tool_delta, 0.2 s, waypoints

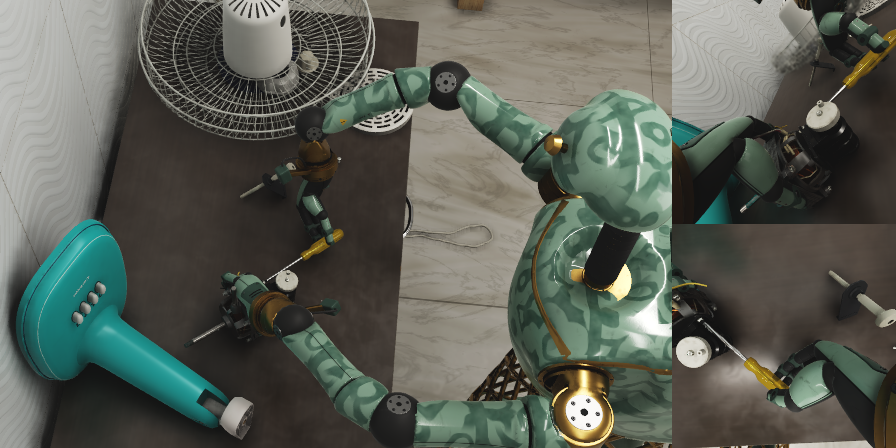R 29 1568 884, 39 51 -77, -36 85 38, 10, tips 12 26 105, 19 49 106, 3 50 105. L -88 1567 762, -12 99 12, 61 17 -78, 71, tips 4 1 103, 18 -84 106, 3 -81 105. Camera 1615, 3 86 50, 100 -3 0

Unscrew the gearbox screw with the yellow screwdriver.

R502497500424497488490t505517494i498486494m500497499 L502500504500501501485t511452490i499531502m500517499
